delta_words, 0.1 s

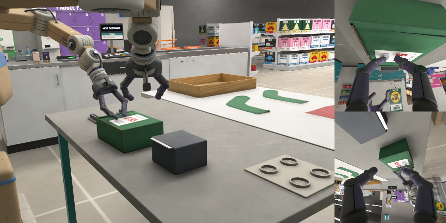R -68 166 847, -7 77 64, -99 0 -10, 59, tips 0 -38 146, 0 38 147. L -172 264 1025, 47 77 -44, 70 -2 72, 17, tips 0 17 146, 0 -17 147. Base. Camera 358, -1 24 97, 100 3 0

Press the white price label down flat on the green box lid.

R right 0 open 1t500500500i500500500 L right 1 down 6 near 1 tipaway 0 open 1t500500500 B500500500
